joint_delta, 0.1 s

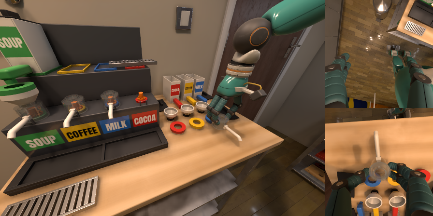R joints 32 100 -51 127 80 -59 -29, 291 -405 61, 0 1 -100, 31 95 1, 39, tips 0 -28 145, 12 28 146, -12 28 146. L joints 60 115 -21 131 -54 95 -44, 265 339 361, 0 0 -100, 0 -100 0, 126, tips 0 75 145, 12 -74 147, -12 -74 147. Torso joints 472. Base. Head -38 31. Camera 179 -55 286, 67 -52 -52, -61 -79 0

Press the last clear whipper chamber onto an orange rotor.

R559458527491527415519485t500531487i500475492m500474491 L500500500500500500499500 B500500500
